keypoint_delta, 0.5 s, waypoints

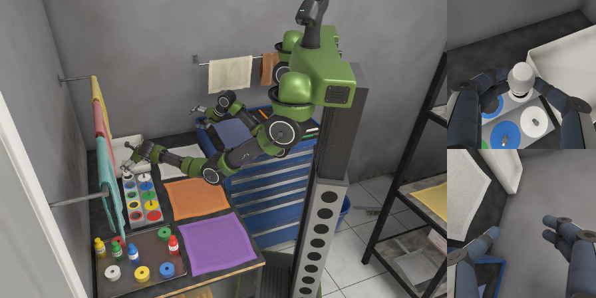R -148 873 1513, -86 37 35, -35 -93 15, 60, tips 0 -39 146, 12 38 147, -12 38 147. L -470 989 1262, -70 71 12, 17 0 99, 29, tips 0 23 144, 12 -23 146, -12 -23 146. Base. Camera 1104, 0 58 82, 100 0 0

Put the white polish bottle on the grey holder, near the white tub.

R500499500498497499500506498t500501500i500500500m500500500 L498509503498501487502501515t500489497i500510497m500510497 B500500500
